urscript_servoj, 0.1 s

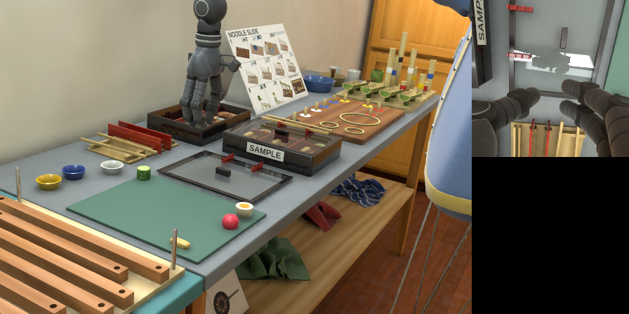R joints 112 30 -116 113 -70 11 90, 698 -115 132, 0 -1 -100, 17 99 -1, 25, tips 0 -25 177, 15 23 178, -15 23 179. Torso joints 658. Camera 196 1080 520, 30 -89 -35, -93 -35 8
servoj([1.9482, 0.5228, -2.0298, 1.9717, -1.2166, 0.1894, 1.5766])
rq_move(212)
set_thumb([0.000, -0.025, 0.177])
set_index([0.015, 0.023, 0.178])
set_middle([-0.015, 0.023, 0.179])
set_torso([0.658])

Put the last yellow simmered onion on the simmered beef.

servoj([1.9278, 0.4293, -1.9845, 1.9829, -1.2105, 0.1903, 1.6890])
rq_move(213)
set_middle([-0.015, 0.024, 0.179])
